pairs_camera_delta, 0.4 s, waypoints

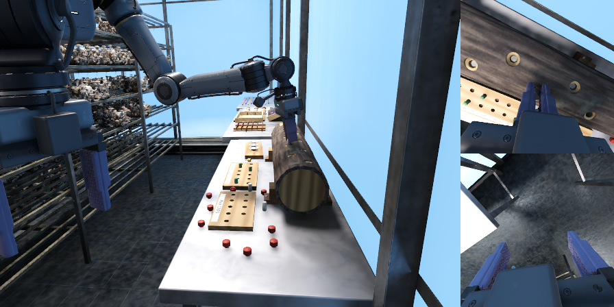R -188 69 324, 4 96 28, -50 26 -83, 94. L 190 -52 927, 20 93 30, 14 27 -95, 11. Base. Camera 381, -4 -96 -28

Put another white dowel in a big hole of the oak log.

R: position x=+0 y=+0 z=+0 | L: position x=+0 y=+9 z=+3 rotation rx=-0.1 ry=+0.0 rz=+0.0 grip=-11 | base forward=+0 left=+0 turn_left=+0.0
